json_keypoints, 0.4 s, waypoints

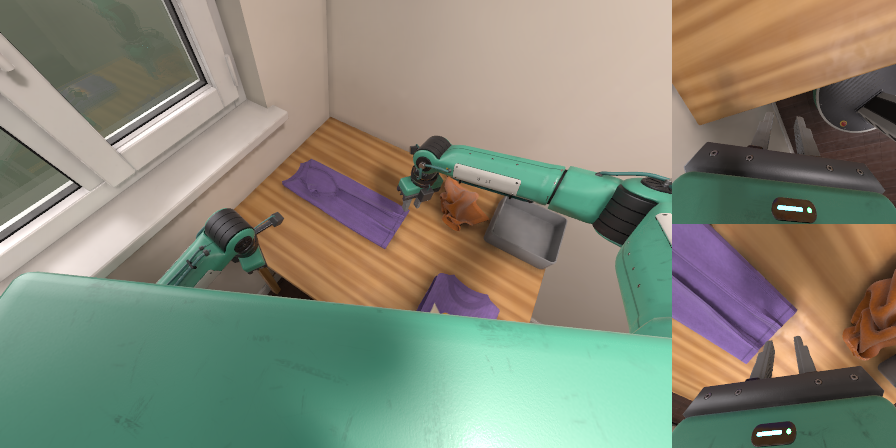R 598 -178 90, -3 0 -100, 41 -91 -1, 29. L 373 242 104, 14 1 -99, -84 -53 -12, 32. Base. Head 6 60. Camera 121 7 765, 50 5 -87, 10 -99 0
{"right": {"points": [601.2, -177.7, 209.8, 587.5, -155.4, 90.2, 607.7, -200.3, 89.6]}, "left": {"points": [355.7, 240.5, 222.6, 350.9, 227.9, 100.6, 394.2, 255.4, 106.9]}, "base": [0.0, 0.0, 0.000], "head": [0.103, 1.046]}

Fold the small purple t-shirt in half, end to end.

{"right": {"points": [626.3, -173.2, 192.1, 622.0, -146.2, 72.3, 620.3, -198.5, 72.1]}, "left": {"points": [355.7, 240.6, 222.5, 350.8, 228.0, 100.5, 394.1, 255.4, 106.9]}}
